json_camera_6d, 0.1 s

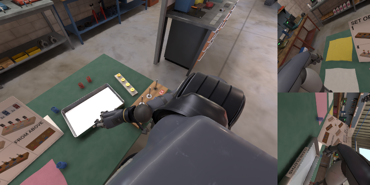R -158 118 572, -51 -16 85, -77 52 -37, 87, tips 15 -3 124, 24 99 125, 7 99 125, -10 40 66, -22 39 60. L -605 434 104, 0 57 82, 100 7 -5, 96, tips 15 12 123, 21 -106 124, 4 -106 125, -13 -107 122, -28 -104 102. Base. Head -50 55. Camera 675, 0 -57 -82
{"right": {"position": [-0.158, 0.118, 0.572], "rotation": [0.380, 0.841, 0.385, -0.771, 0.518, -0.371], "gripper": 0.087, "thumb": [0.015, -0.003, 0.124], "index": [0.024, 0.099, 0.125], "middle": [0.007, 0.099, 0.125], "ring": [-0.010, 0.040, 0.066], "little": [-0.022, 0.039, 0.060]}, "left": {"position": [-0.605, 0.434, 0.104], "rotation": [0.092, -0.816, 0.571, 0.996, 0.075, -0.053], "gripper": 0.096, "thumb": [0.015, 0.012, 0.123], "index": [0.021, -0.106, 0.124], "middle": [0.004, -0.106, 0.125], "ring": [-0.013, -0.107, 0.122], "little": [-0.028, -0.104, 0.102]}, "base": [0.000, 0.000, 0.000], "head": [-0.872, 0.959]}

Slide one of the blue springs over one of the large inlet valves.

{"right": {"position": [-0.179, 0.132, 0.568], "rotation": [0.433, 0.854, 0.287, -0.771, 0.516, -0.372], "gripper": 0.067, "thumb": [0.015, 0.009, 0.124], "index": [0.024, 0.087, 0.125], "middle": [0.007, 0.087, 0.125], "ring": [-0.010, 0.040, 0.066], "little": [-0.021, 0.039, 0.060]}, "left": {"position": [-0.606, 0.434, 0.105], "rotation": [0.092, -0.816, 0.571, 0.996, 0.074, -0.054], "gripper": 0.096, "thumb": [0.015, 0.012, 0.123], "index": [0.021, -0.106, 0.124], "middle": [0.004, -0.106, 0.125], "ring": [-0.013, -0.107, 0.122], "little": [-0.028, -0.104, 0.102]}, "base": [0.000, 0.000, 0.000], "head": [-0.871, 0.959]}
